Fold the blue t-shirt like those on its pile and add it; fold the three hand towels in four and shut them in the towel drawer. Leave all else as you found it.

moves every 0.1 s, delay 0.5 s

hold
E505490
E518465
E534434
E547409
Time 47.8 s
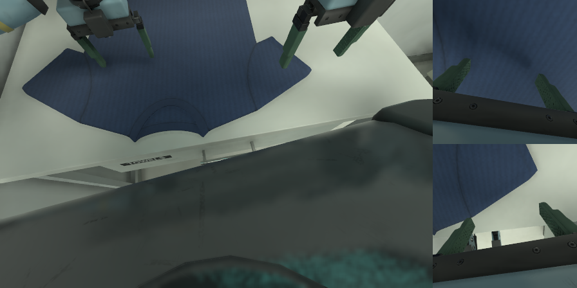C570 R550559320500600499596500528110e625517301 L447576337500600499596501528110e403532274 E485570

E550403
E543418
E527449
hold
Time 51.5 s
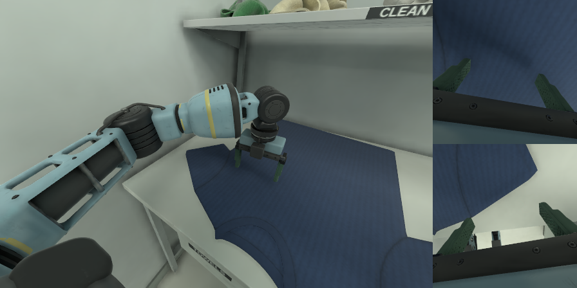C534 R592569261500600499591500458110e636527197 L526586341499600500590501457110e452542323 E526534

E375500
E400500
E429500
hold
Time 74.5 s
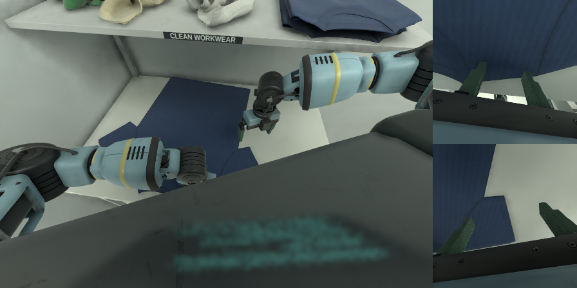C557 R540624342500600499595500531110e609541320 L489643293500600500597500477060e415571281 E483557

L500504499
L499505498
L499505498
L499504499
L500504499
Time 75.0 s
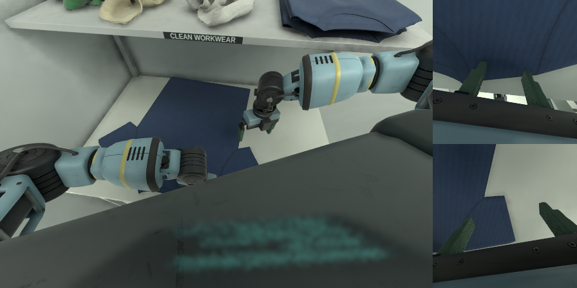C557 R540624342500600499595500531110e609541320 L489643293500600500597500477060e415572281 E483557

L500504500
L500505500
L500505500
L501504500
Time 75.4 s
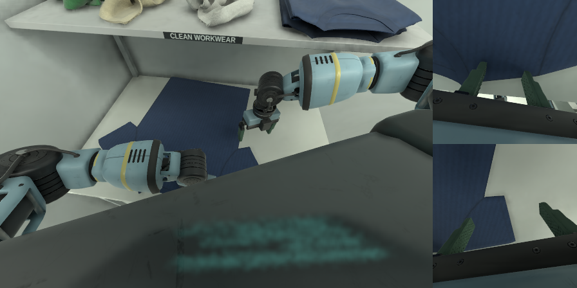C557 R540624342500600499595500531110e609541320 L489645292500600500597500477060e415573280 E483557

L501504500
L500505500
L500500500
hold
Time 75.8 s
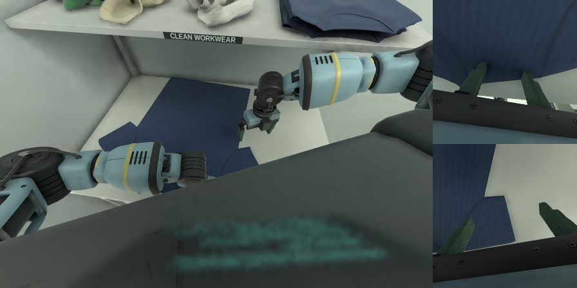C557 R540624342500600499595500531110e609541320 L489647292500600500597500477060e415574280 E483557

hold
hold
hold
hold
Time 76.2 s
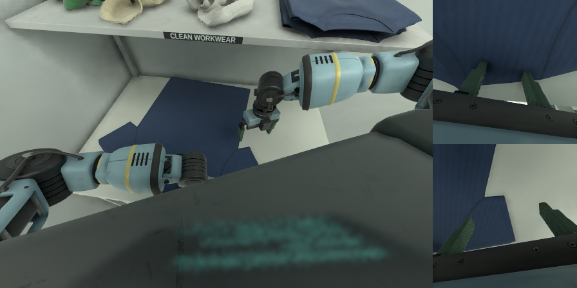C557 R540624342500600499595500531110e609541320 L489648292500600501597500477060e415575280 E483557

hold
L500501500
L500502500
hold
L500502500500500500490
